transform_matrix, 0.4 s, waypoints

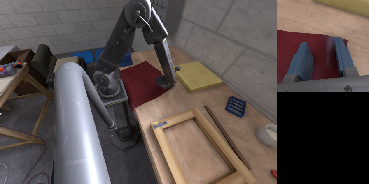R 413 -50 24, 68 37 -64, 48 -88 0, 36. Camera 45 -428 501, 21 60 -78, 95 -33 0
matrix: 0.559 0.479 0.676 0.413 0.304 -0.878 0.370 -0.050 0.771 -0.002 -0.637 0.024; gripper: 0.036

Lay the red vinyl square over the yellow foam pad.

matrix: 0.568 0.479 0.669 0.412 0.308 -0.878 0.367 -0.050 0.763 -0.002 -0.646 0.020; gripper: 0.017
